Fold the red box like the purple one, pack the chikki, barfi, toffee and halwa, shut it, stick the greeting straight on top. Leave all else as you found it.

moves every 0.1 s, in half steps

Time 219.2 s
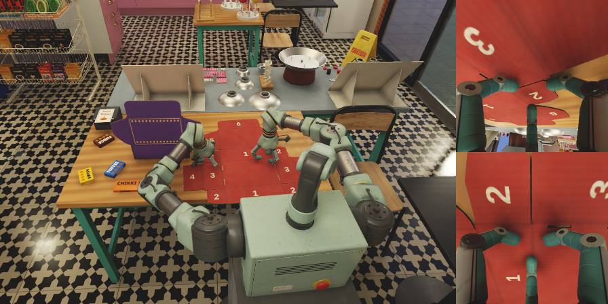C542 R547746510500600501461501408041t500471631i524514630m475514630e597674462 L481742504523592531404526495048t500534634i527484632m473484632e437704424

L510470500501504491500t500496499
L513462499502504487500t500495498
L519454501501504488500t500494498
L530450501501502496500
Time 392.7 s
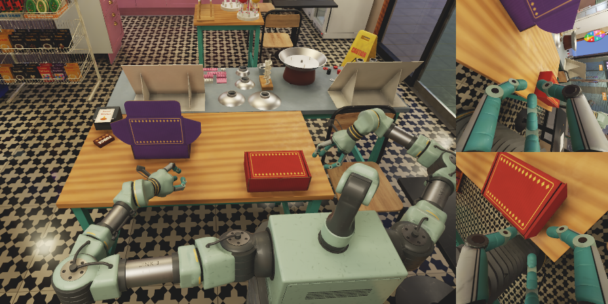C542 R596707472443582504582556513058t500463646i532518647m468518647e678669421 L456703439538551577501416554020t500518647i515491647m485491647e420666323

R512482493 L417500456506492487500
L450502471504496491500
L478498485
hold
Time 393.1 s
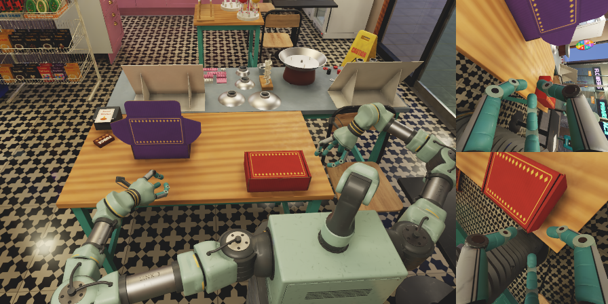C542 R598704470447585497585553505058t500463646i532518647m468518647e677667422 L441703432538544581492414551020t500518647i515491647m485491647e422670314

hold
hold
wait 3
R504498498
hold
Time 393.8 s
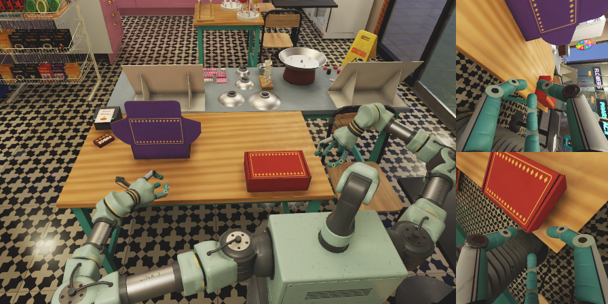C542 R598704471447585497585553505058t500463646i532518647m468518647e677667422 L441703432538544581492414551020t500518647i515491647m485491647e422670314

hold
hold
B500501500
B502506499
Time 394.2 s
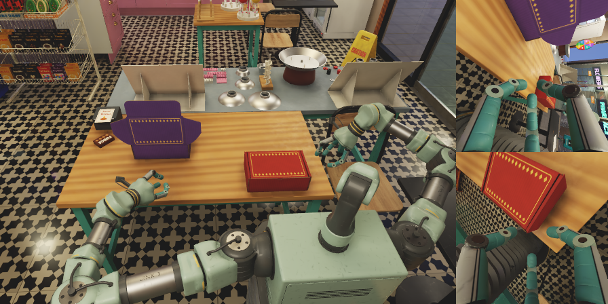C542 R598704470447585497584553505058t500463646i532518647m468518647e677667421 L441703432538544581492414551020t500518647i515491647m485491647e422670314

B505514498
B509523497
B513531497
B516539496
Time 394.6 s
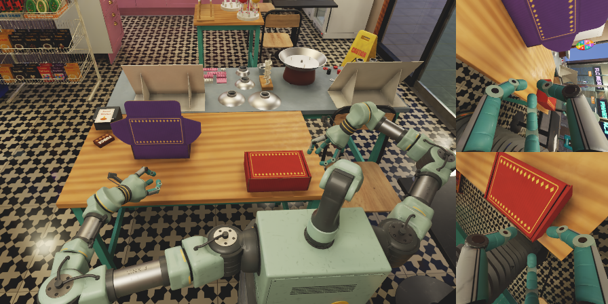C542 R589705474447585497584553505058t500463646i532518647m468518647e668667424 L432703437538545581493414551020t500518647i515491647m485491647e413670318

B519547495
B521553494
B523558494
B524562493
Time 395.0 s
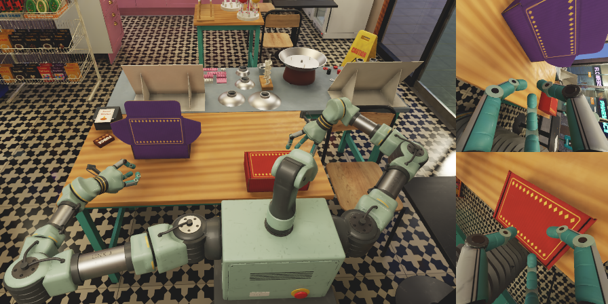C542 R568705481447585498585553503058t500463646i532518647m468518647e648667429 L410703446540545580493414551020t500518647i515491647m485491647e391670328

B525565493
B526566492
B527567493
B527566493
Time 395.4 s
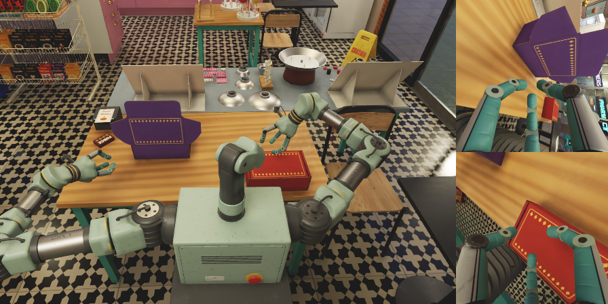C542 R542704490447585499585553501058t500463646i532518647m468518647e621667436 L384703459542544579494414551020t500518647i515491647m485491647e362670340

B526564493
B524561493
B522557493
B520551494
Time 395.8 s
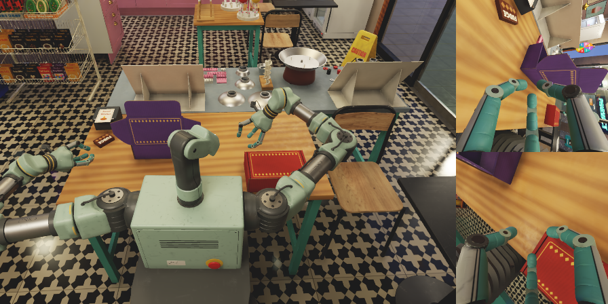C542 R519704499447585500585553499058t500463646i532518647m468518647e597667443 L360703471543544578495414551020t500518647i515491647m485491647e336670353

B518544495
B515537496
B512530497
B508521498
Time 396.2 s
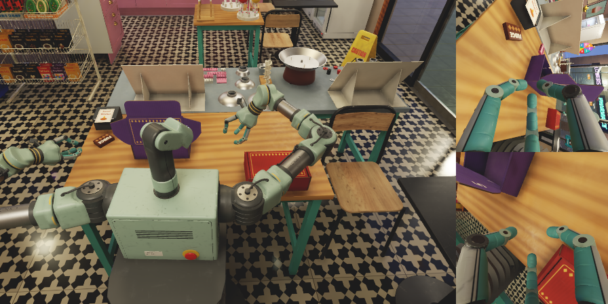C542 R506705504447585501585553498058t500463646i532518647m468518647e582667448 L346703478544544578496414551020t500518647i515491647m485491647e319669361

B505512499
hold
hold
hold
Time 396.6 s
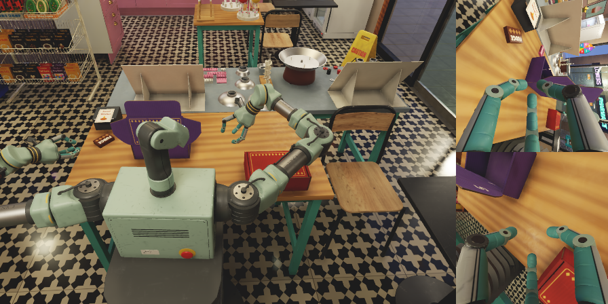C542 R505704505447585501585553498058t500463646i532518647m468518647e579667449 L345703479544544578496414551020t500518647i515491647m485491647e316669363

hold
hold
hold
hold
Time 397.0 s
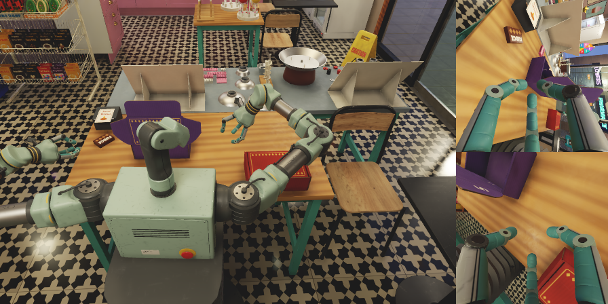C542 R504705505447585501585553498058t500463646i532518647m468518647e579667450 L345703479544544578496414551020t500518647i515491647m485491647e316670363

hold
L503500524
L505506554
L504512590
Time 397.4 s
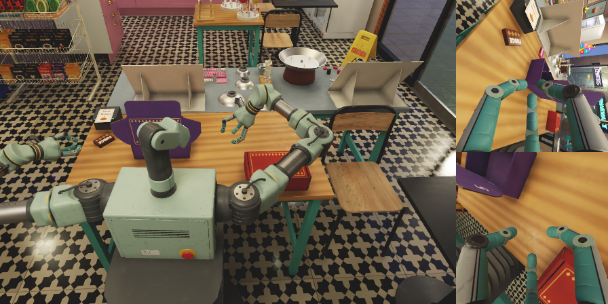C542 R504704505447585501585553498058t500463646i532518647m468518647e579667450 L345704485544544578496414551020t500518647i515491647m485491647e315670367

L505516610
L505516622
L506516623
L506514623
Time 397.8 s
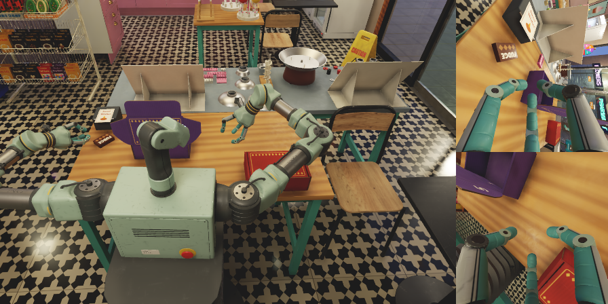C542 R504705505447585501585553498058t500463646i532518647m468518647e579667450 L346708507545545578496414551020t500518647i515491647m485491647e313672389

L506516623
L505518622
L504526619504498501500
L503546606511498502500
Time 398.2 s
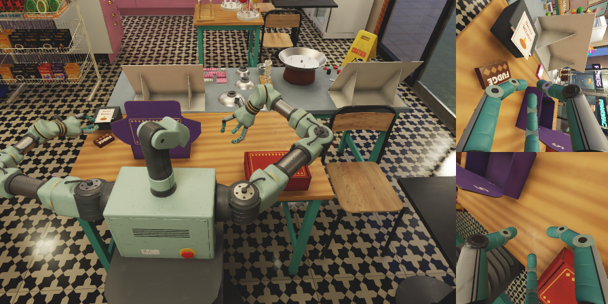C542 R504705505447585501585553498058t500463646i532518647m468518647e579667450 L346712530545544578496414550020t500518647i515491647m485491647e316677411

L503568589518498502500
L501576559521498502500
L499566533519498501500
L498540513513498502500e514536519
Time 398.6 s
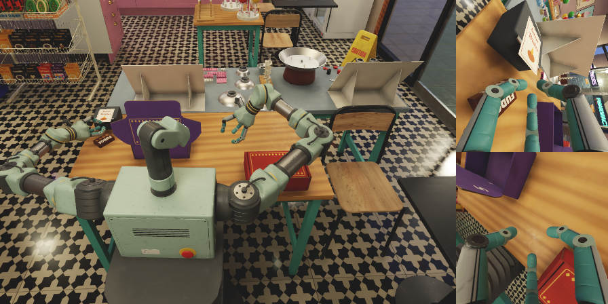C542 R504705505447585501585553498058t500463646i532518647m468518647e579667449 L346725541544535583496409541020t500518647i515491647m485491647e321688423

Le508516510
L501498498502500501500
hold
hold
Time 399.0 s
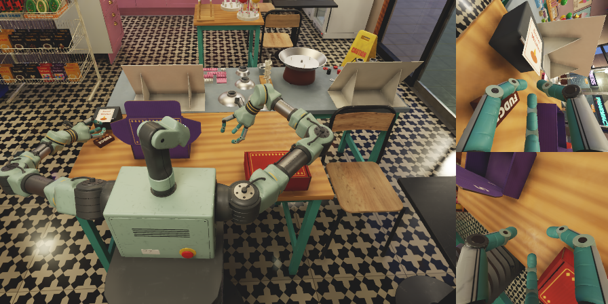C542 R504704505447585501585553498058t500463646i532518647m468518647e579667449 L346726541544534583497408539020t500518647i515491647m485491647e322690423

L497498519
L490500539500498500500
L492500550
L495500547
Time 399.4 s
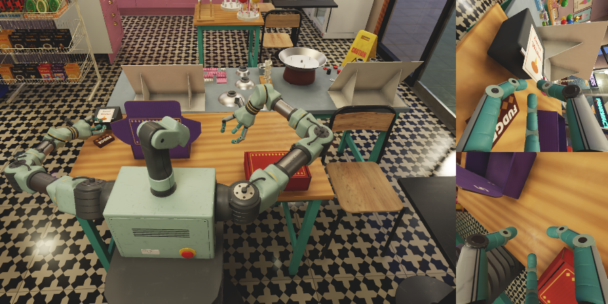C542 R504705505447585501585553498058t500463646i532518647m468518647e579667450 L345727548543534583496408539020t500518647i515491647m485491647e325691429

L497498537
L498496528
L500494517
L502496508
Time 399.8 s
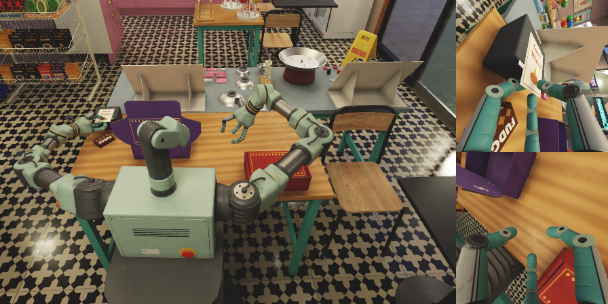C542 R504704505447585501585553498058t500463646i532518647m468518647e579667449 L344727553543534584497408539020t500518647i515491647m485491647e329693435

hold
L500498500
hold
L501496498
hold
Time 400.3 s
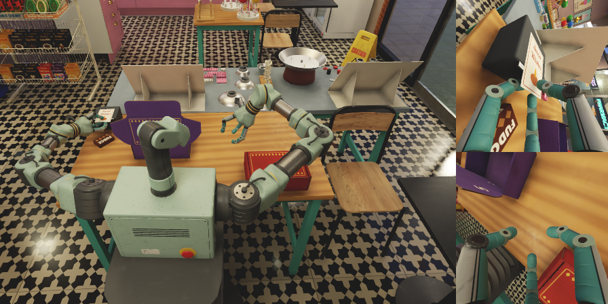C542 R504704505447585501585553498058t500463646i532518647m468518647e579667449 L344727554543534584497408539020t500518647i515491647m485491647e329693436

hold
hold
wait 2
L501494496
hold
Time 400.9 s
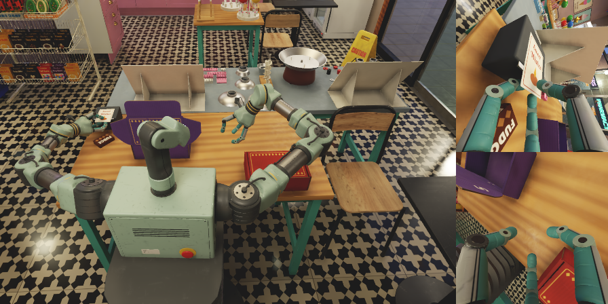C542 R504704505447585501585553498058t500463646i532518647m468518647e579667449 L344727554543534584497408539020t500518647i515491647m485491647e329693436

hold
hold
Rt500503500i496498500m504498500 Lt500496500i496502500m504502500
Rt500511500i490494500m511494500 Lt500495500i495503500m505503500
Ri490494500 Lt500495500i495503500m505503500
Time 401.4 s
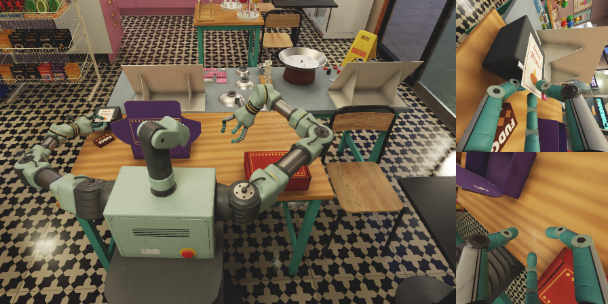C542 R504704505447585501585553498049t500467646i528516647m472516647e579667449 L344727554543534584497408539014t500515647i513492647m487492647e329693435

Rt500511500i491495500m509495500 Lt500495500i495503500m505503500
Rt500503499i495497498m505497498 Lt500495500i495503500m505503500
Rt500501501i497499500m503498500 Lt500495500i495503500m505503500
Rt500502500i497498499m503498499 Lt500500499i495503499m506504499
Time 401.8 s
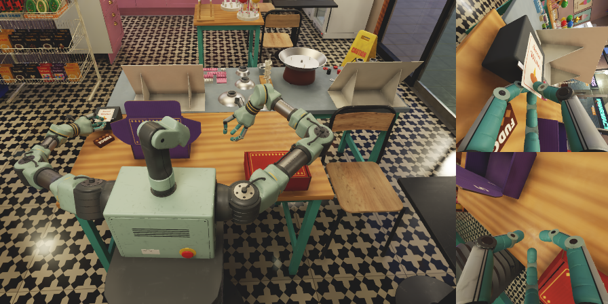C542 R504704505447585501585553498030t500476646i520511646m480512646e579667449 L344726554543534584497408539005t500511647i508495647m491494648e329693435

Rt500506498i492496497m508496497 Lt500496498i495503497m506505496
Rt500501500i499499500m501499500 Lt500491495i491505493m510507492
Rt500504499i496497499m505497499 Lt500487494i487507491m514509490
Rt500498501i504502502m496502502 Lm513508491
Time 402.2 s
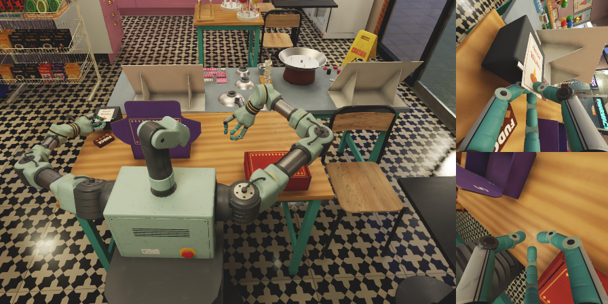C542 R504705505447585501585553498022t500479646i516509645m484509645e579667449 L344726554543534584497408539000t500509647i505497646m494496646e329693436

Lt500489494
Rt500498501
L501488498
L501476498
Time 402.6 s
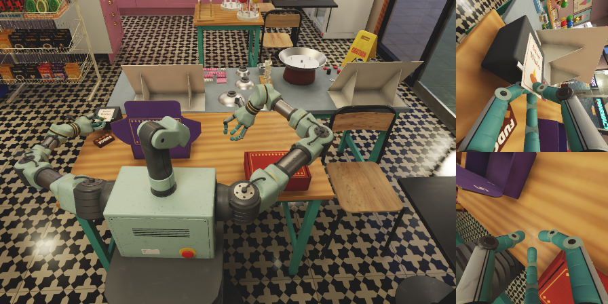C542 R504705505447585501585553498027t500478646i519510646m481511646e579667449 L344726554543534584497408539000t500509646i505497646m494496646e329693436

L502458497
L501444496
L501426496
L501412496
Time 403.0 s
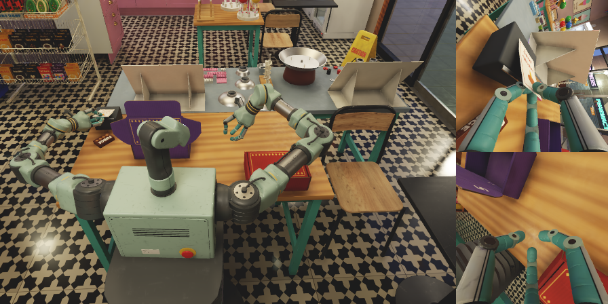C542 R504704505447585501585553498028t500478646i519510646m481511646e579667449 L344718554543534584496408539000t500509646i505497646m494496646e327688435

L501408484
L500414468
L494438438
L492464412
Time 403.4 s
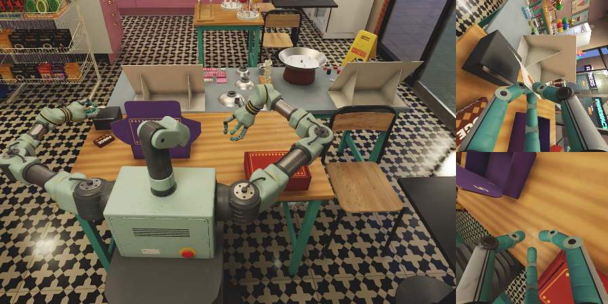C542 R504705505447585501585553498028t500478646i519510646m481511646e579667449 L343703549543534584497408539000t500509646i505497646m494496646e323679429

L487488395
L488494390
L486498392
L488498393
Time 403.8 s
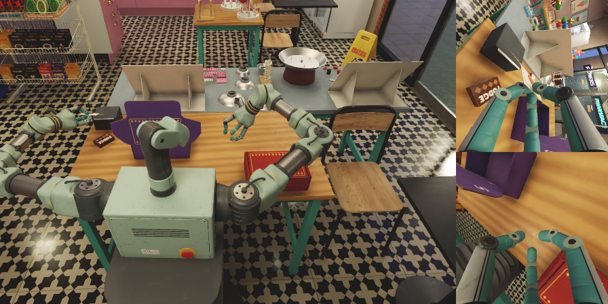C542 R504704505447585501585553498028t500478646i519510646m481511646e579667449 L341702530543534584496408539000t500509646i505497646m494496646e316676410

L488498393
L489496396
L490496411
R501498498 L493498432
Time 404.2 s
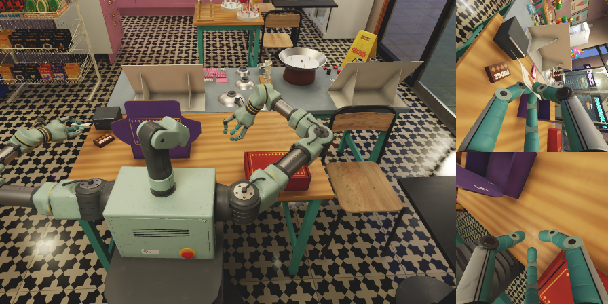C542 R504704505447585501585553498028t500478646i519510646m481511646e579667450 L338702511542534584496408539000t500509646i505497646m494496646e313672392

L498498460
hold
hold
hold
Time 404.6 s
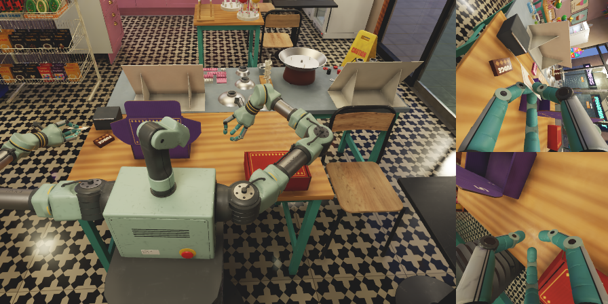C542 R504705505447585501585553498028t500478646i519510646m481511646e579667450 L338702506543534584497408539000t500509646i505497646m494496646e313671387

hold
hold
B498496502
B495489506
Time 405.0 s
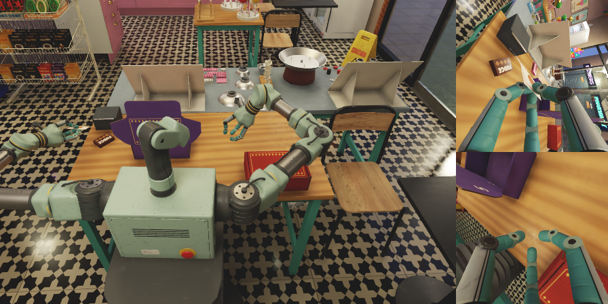C542 R504705505447585501585553498028t500478646i519510646m481511646e579667450 L338702506543534584496408539000t500509646i505497646m494496646e313671387

B491480512
B487472516
B483464520
B480457524
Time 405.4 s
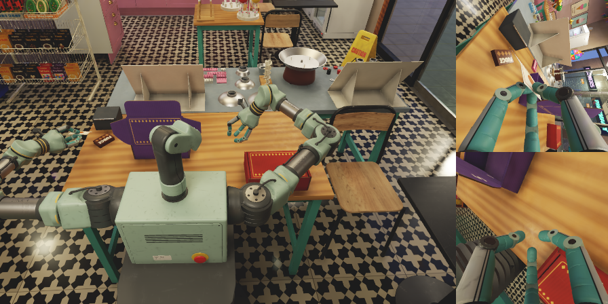C542 R510704502447585499585553502028t500478646i519510646m481511646e587667449 L343702496539534585495408539000t500509646i505497646m494496646e324671375

B478451527
B476446530
B474441533
B473437535
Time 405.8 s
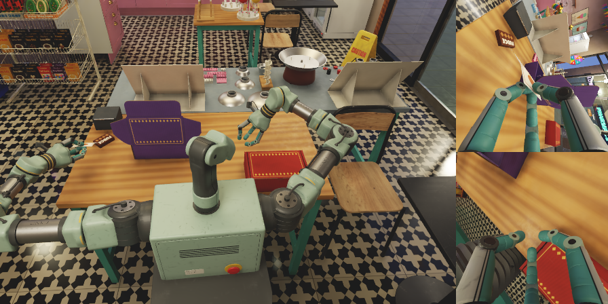C542 R521705496447585494584553510028t500478646i519510646m481511646e602667451 L356702475532534589491408538000t500509646i505497646m494496646e347671354

B472435536
B471434537
B471433538
B472434537
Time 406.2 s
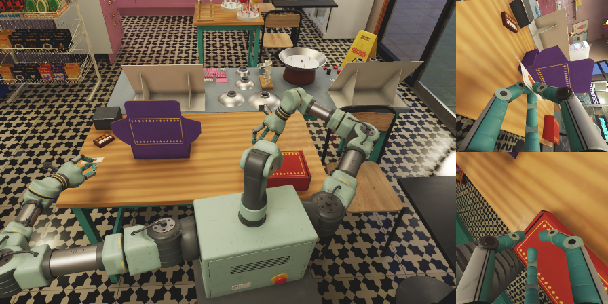C542 R536704490448585488583553519028t500478646i519510646m481511646e621667454 L374702452522534591487408537000t500509646i505497646m494496646e378671330

B473437535
B474440533
B475444532
B477449529
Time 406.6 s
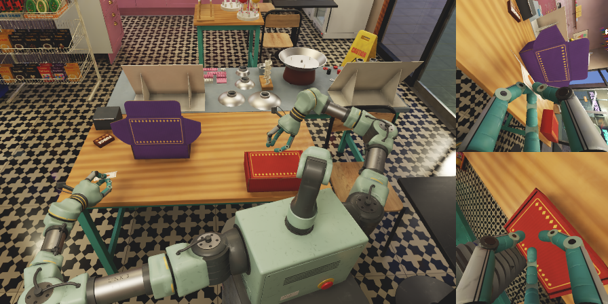C542 R550705486449585483580553527028t500478646i519510646m481511646e638667459 L392702432513534593484408536000t500509646i505497646m494496646e408671312

B480455525
B483461521
B486469518
B489477514
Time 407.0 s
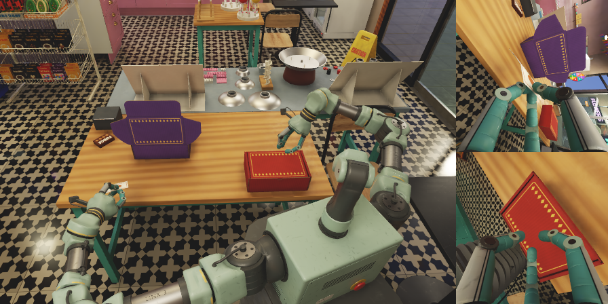C542 R560705484450585480578553532028t500478646i519510646m481511646e649667463 L406702420506534594482408535000t500509646i505497646m494496646e430671301

B493486509
B497494503
B499498500
B500499500
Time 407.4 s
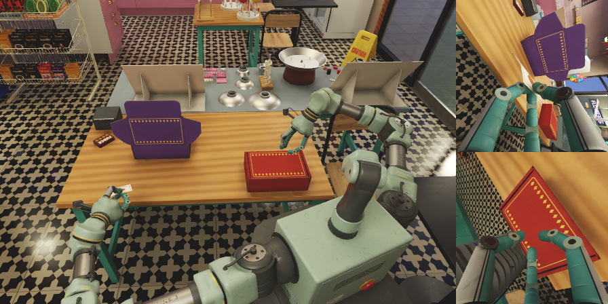C542 R561705484451585479578553533028t500478646i519510646m481511646e652667464 L409702418505534594481408534000t500509646i505497646m494496646e435671299

B499498502
B499497502
B498496502
B498495502
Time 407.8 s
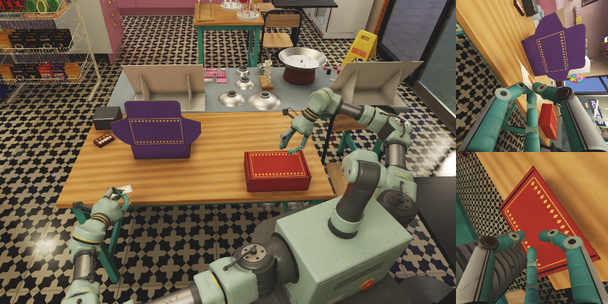C542 R562704484451585479578553533028t500478646i519510646m481511646e653667464 L410702417505534594481408534000t500509646i505497646m494496646e436671298

B497495503
B497494504
B497493504
B497493504
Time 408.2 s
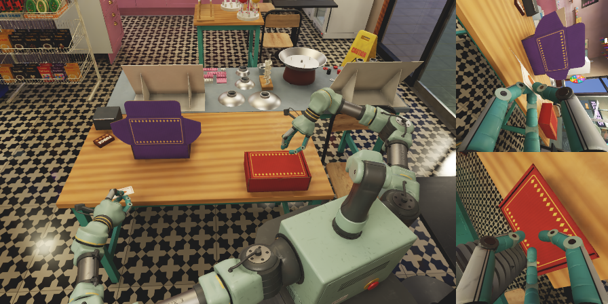C542 R563704484451585479577553534028t500478646i519510646m481511646e654667465 L412702415504534594480408534000t500509646i505497646m494496646e439671296

B496492504
B496492505
B496491505
B495491505
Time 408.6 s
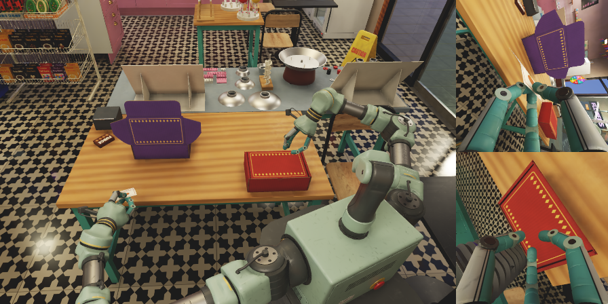C542 R565704483452585478577553535028t500478646i519510646m481511646e656667466 L415702413502534594480408534000t500509646i505497646m494496646e444671294

B495490506
B495490506
B496490506
B495490505
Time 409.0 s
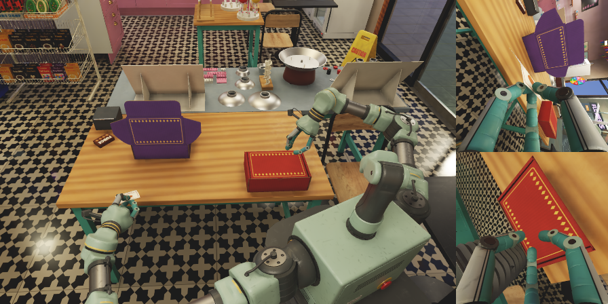C542 R568704483452585477576553537028t500478646i519510646m481511646e659667467 L418702410501534594479408533000t500509646i505497646m494496646e449671292

B495490506
B495490506
B496490506
B496490505
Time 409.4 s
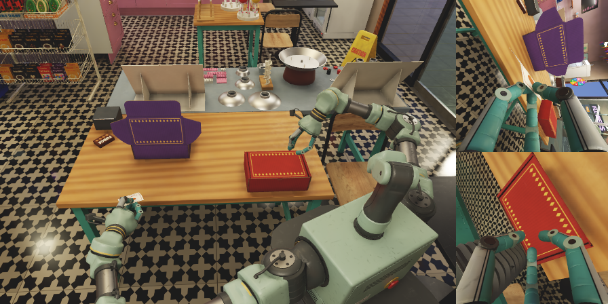C542 R569704483452585476576553538028t500478646i519510646m481511646e661667469 L421702407499534594479408533000t500509646i505497646m494496646e455671290

B496490505
B495491505
B496492505
B496492504
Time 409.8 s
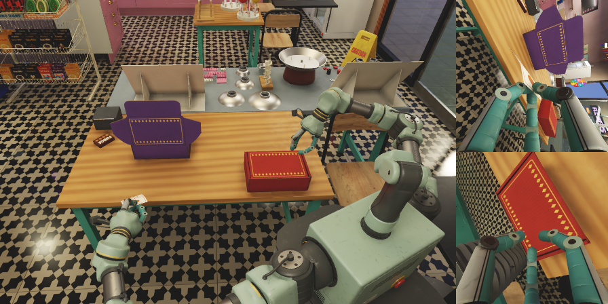C542 R572705483453585476575553539028t500478646i519510646m481511646e664667470 L425702405498534594478408533000t500509646i505497646m494496646e460671288

B497492504
B497493504
B497494504
B497495503
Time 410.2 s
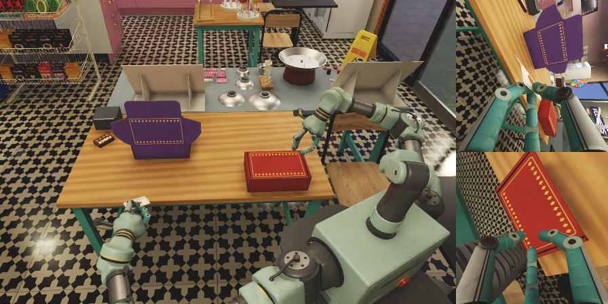C542 R574705483453585475575553540028t500478646i519510646m481511646e666667471 L428702403497534594478408533000t500509646i505497646m494496646e464671287

B498496503
B498496502
hold
B499498501
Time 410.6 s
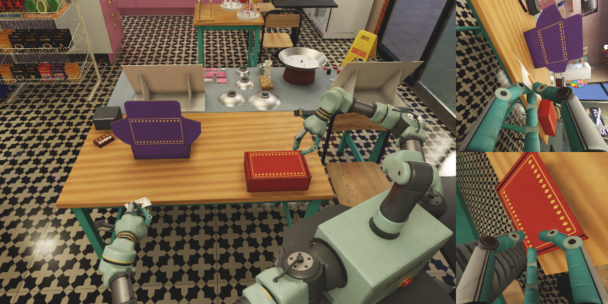C542 R575705483453585475574553540028t500478646i519510646m481511646e667667471 L429702402496534594478408532000t500509646i505497646m494496646e466671286

hold
hold
hold
hold
hold
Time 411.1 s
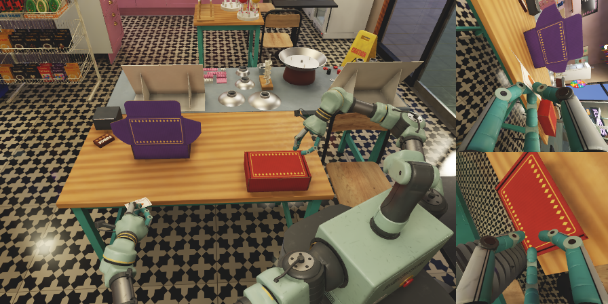C542 R575704483453585475574553540028t500478646i519510646m481511646e667667471 L429702402496534594478408532000t500509646i505497646m494496646e467671286

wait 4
Li489507492
Lm511508492
Li490507492
Lt500491495
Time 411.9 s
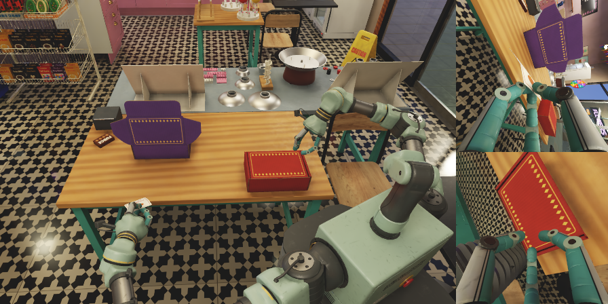C542 R575704483453585475574553540028t500478646i519510646m481511646e667667471 L429702402496534594478408532000t500509646i505497645m494496646e467671286

Li491506493m510507492
hold
Lm509507492
Li492507493
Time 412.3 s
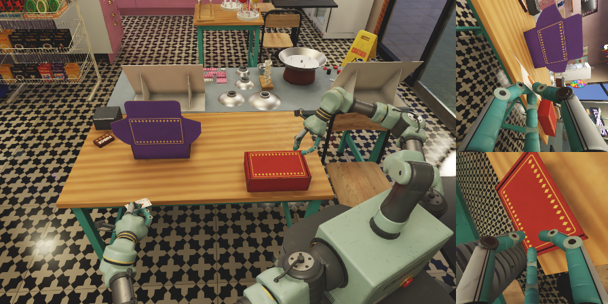C542 R575705483453585475574553540028t500478646i519510646m481511646e667667471 L429702402496534594478408532000t500508646i505497645m494496645e467671286

hold
R503498499 L512496503i491507493
R504498501500504500500 L533496515500504500500m510507493
R505498503500508500500 L561498532500508500500
